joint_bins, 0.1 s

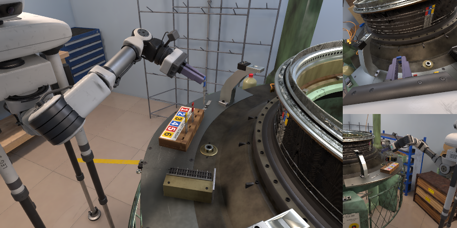R joints 9 111 -67 115 -123 94 -100, 641 395 1286, 81 36 -47, 41 -91 0, 11. Torso joints 683. Base. Camera 1046 -135 1575, -60 59 -53, 72 70 -4

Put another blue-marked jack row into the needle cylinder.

139 121 129 129 122 114 118 1 130 128 128 128
